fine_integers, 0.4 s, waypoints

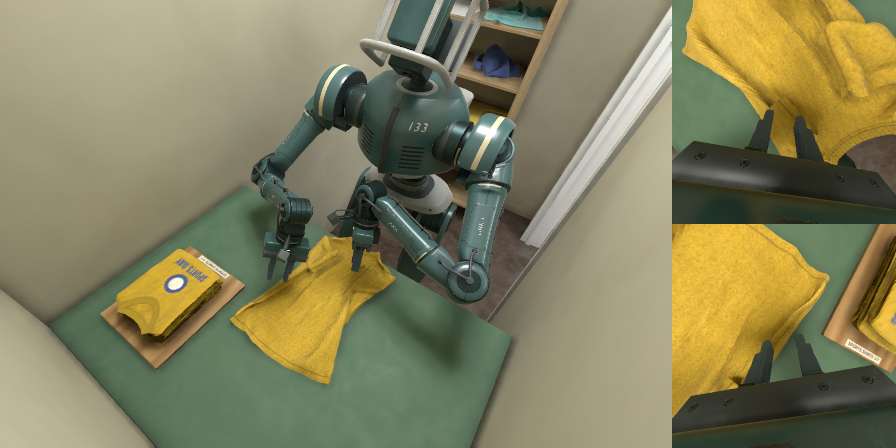R 476 -98 859, 36 -7 -93, 63 -72 30, 32. L 320 47 866, 34 9 -93, -80 -50 -34, 29. Base. Camera 824 320 1633, -56 -38 -73, -59 81 3
47573,-9769,85928,26973,10728,4610,3169,31970,4704,86566,-24894,14161,-3756,2934,0,0,0

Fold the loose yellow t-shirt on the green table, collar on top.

54617,-10699,85478,29682,5260,4091,3169,30722,1201,86537,-28392,9018,-2341,2934,2,2,-1
